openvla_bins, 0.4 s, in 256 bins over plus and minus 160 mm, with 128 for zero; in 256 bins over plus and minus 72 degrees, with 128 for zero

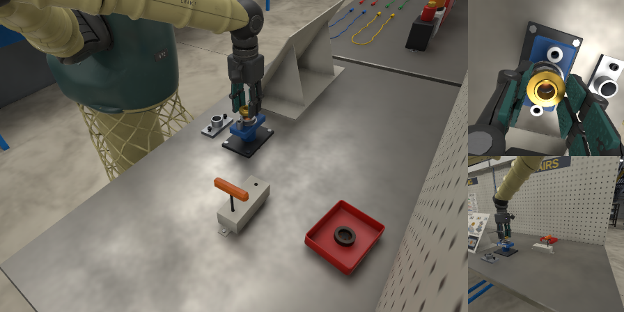R 35 -139 855, 5 75 67, -81 -37 47, 40. Base. Camera 1458, -6 -74 -67

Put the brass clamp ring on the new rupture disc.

130 132 133 128 128 128 70 128 128 128
